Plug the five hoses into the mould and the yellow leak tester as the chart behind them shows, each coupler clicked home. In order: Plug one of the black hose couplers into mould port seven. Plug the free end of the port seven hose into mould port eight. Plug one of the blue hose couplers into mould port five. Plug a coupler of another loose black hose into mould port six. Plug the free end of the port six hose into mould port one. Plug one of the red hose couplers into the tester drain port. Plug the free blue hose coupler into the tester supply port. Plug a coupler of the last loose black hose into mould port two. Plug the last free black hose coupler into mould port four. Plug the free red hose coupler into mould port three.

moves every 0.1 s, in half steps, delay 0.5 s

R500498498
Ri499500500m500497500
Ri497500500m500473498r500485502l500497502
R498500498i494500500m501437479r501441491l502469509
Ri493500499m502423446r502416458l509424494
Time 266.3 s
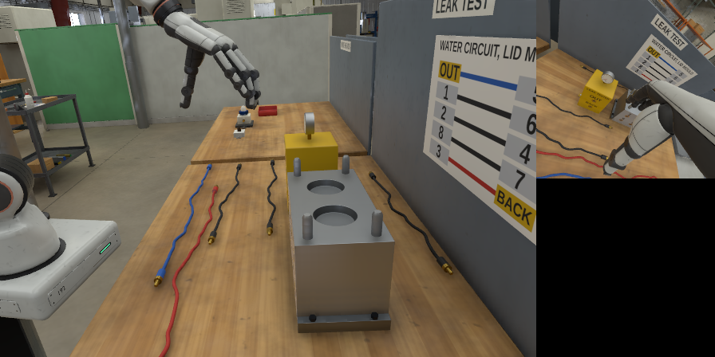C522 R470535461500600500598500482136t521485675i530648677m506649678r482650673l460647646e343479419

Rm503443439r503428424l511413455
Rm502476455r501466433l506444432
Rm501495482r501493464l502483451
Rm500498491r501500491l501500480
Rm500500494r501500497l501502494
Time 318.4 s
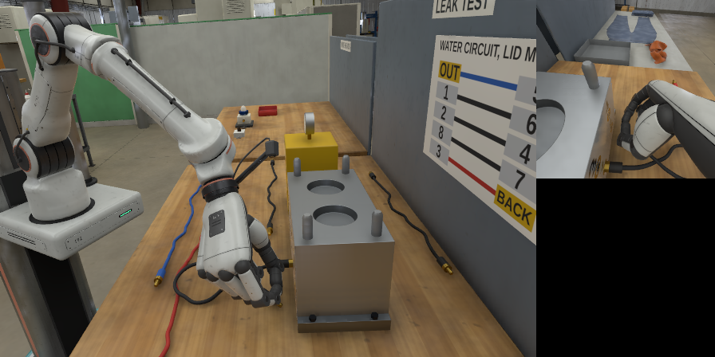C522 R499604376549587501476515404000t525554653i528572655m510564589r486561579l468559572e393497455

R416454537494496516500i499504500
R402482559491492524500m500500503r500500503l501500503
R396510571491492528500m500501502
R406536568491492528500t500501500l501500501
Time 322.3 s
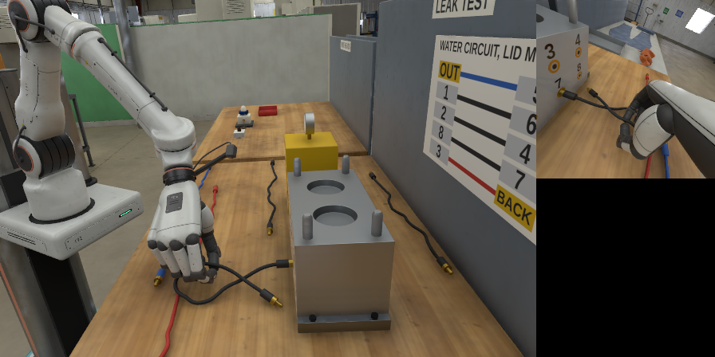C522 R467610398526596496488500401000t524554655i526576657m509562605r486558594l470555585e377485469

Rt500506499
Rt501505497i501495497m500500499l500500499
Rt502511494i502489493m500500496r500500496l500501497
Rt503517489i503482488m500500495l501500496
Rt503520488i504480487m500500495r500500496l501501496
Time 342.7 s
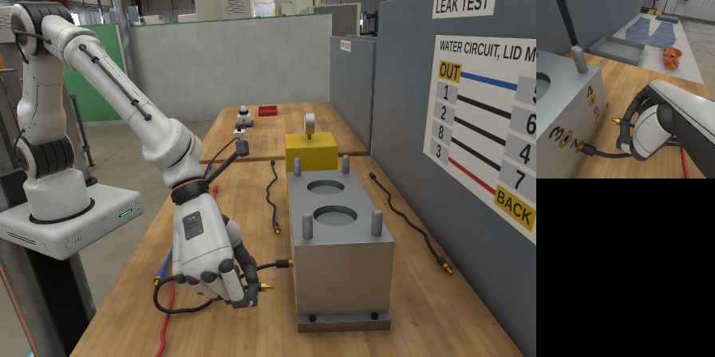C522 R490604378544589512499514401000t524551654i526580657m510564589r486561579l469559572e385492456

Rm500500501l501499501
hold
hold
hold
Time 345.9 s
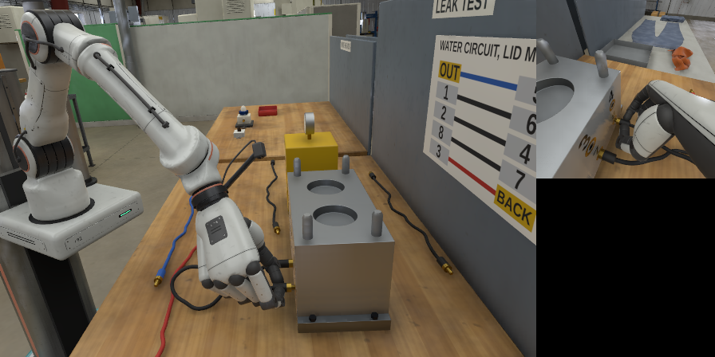C522 R501605378549586512501514401000t525551654i526579656m510564589r485561580l469559572e390496454

hold
R517498503498498501500
hold
hold
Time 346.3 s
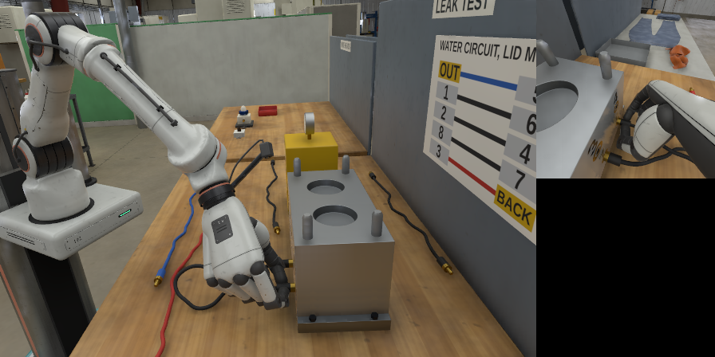C522 R502605378549586511497514401000t523551654i526579656m510564589r486561579l469559572e392497454

R518498505
hold
hold
R504498503499492498500
R491498500498486496500
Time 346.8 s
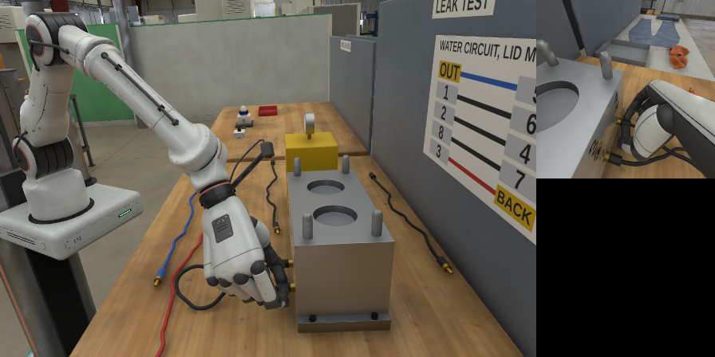C522 R503605378549587511497514401000t523551654i526580656m510564589r486561579l469559572e392497454

R489498501499488498500
R492498502
hold
hold
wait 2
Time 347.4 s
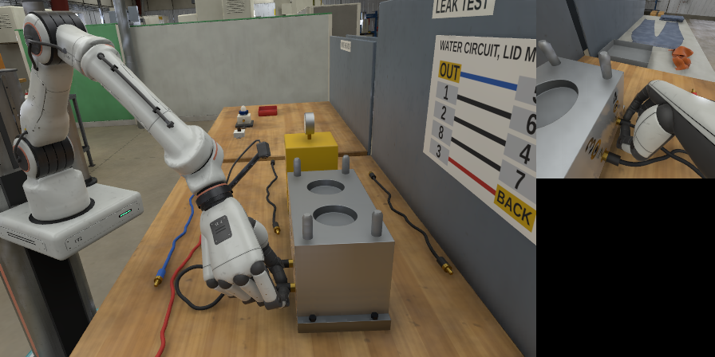C522 R502605378550586513503513401000t524551654i526580657m510564589r486561579l469559572e391496453

hold
hold
hold
hold
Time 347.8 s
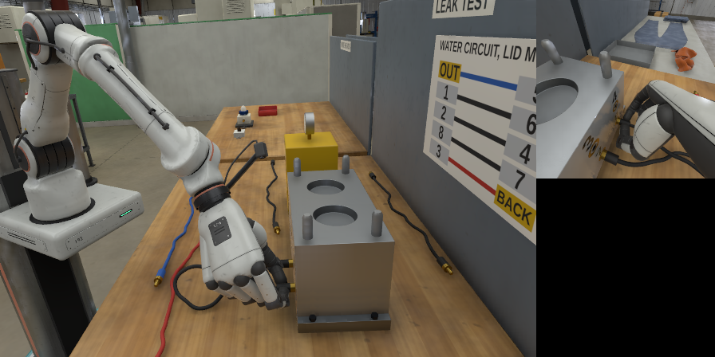C522 R502605378549586514504514401000t525551654i526580657m510564589r486561579l469559572e391496453

R494498501t501516492i503484491
R495500503t499500500i500499500
R496500502t500499500i500501500
Rt500498500i500501500
Rt500498499i500501499
R494496501t500498499i500502499
R488476503t500492500i499510499m500498506r500498505l501498504
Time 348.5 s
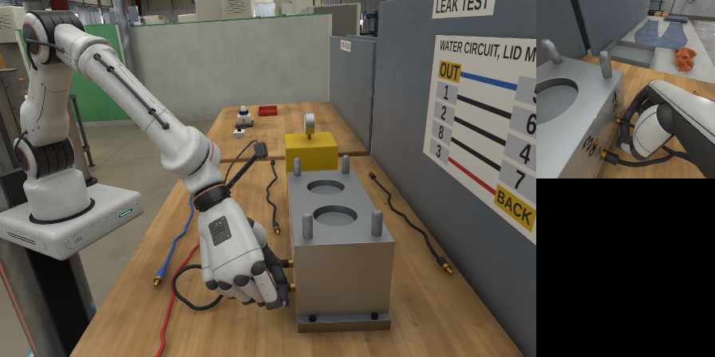C522 R502605378549586514504514401000t524551654i526580657m510564589r486561579l469559572e391496453

R478452506t500491500i499512499m500497510
R458428509503508501500t500495500i499508499m499498512r500497510l501497508
R434420515507518506500t500499500i500502500m499500509r500499506l500499505
R419424534509538509500m499500506r500500505l501499504
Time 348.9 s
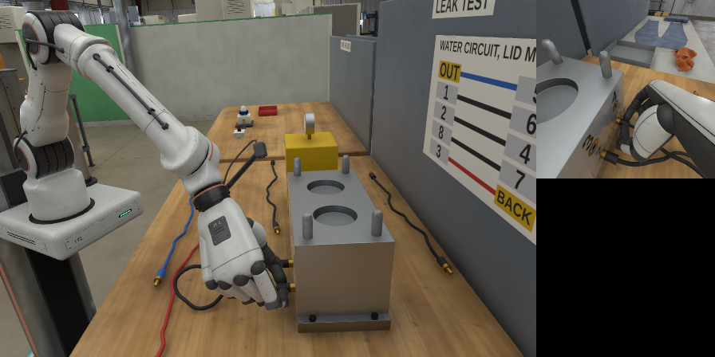C522 R502605378549586514504514401004t524548655i525582657m510564589r486561579l469559572e390496453

R408440550509556514500m500500503r500500503l501500502
R404454559505570515500i500499500m500500502r500500503l501500502
R405466562502576514500l500500503
R405478567497582512500m500500501r500499502
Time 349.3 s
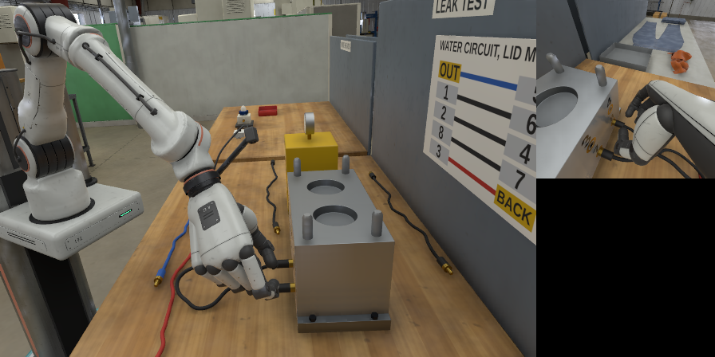C522 R495594380550586513499515401016t524541654i524593656m509561600r486558587l469556579e381489459

R405488571493586514500r500499502l501500502
R408504572489588514500
R408518572486592513500
R418542561486584513500
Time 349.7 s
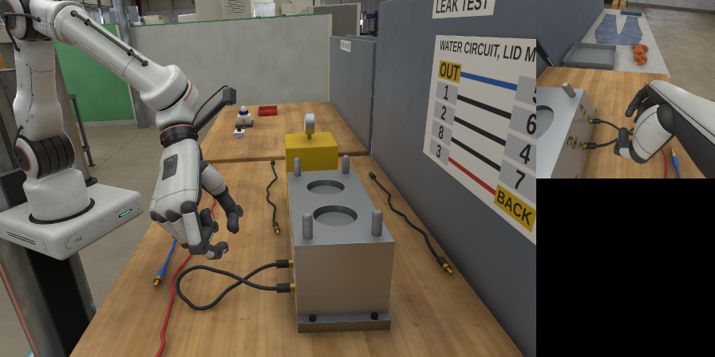C522 R474582390545589496456518412015t524541654i525593656m509561604r486558591l469556582e371482471

R434566547486574513500
R456588525492550511500
R481594502498520505500
R489584492
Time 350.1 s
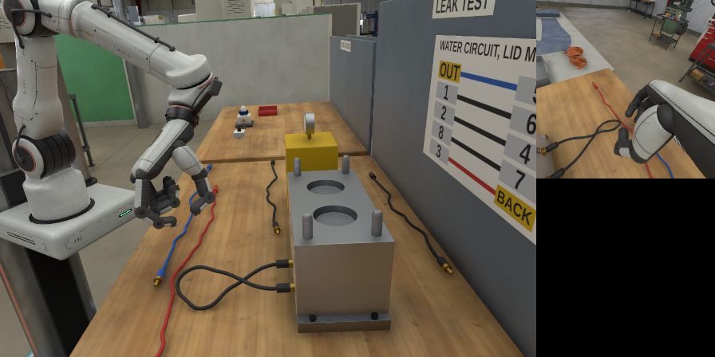C522 R453580403526590465410509456014t524541654i525592656m509561605r486557593l470556584e375483475

R494562492
R496534495
hold
hold
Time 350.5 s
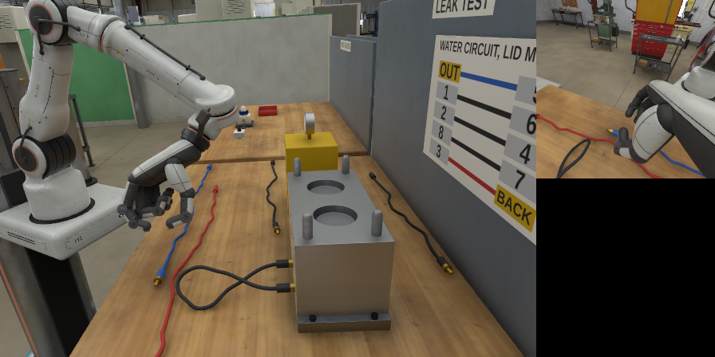C522 R440595411501587451400500500014t524541654i525592656m509561605r486557594l470556584e389490471

R498498501
hold
R493506494
R486518484
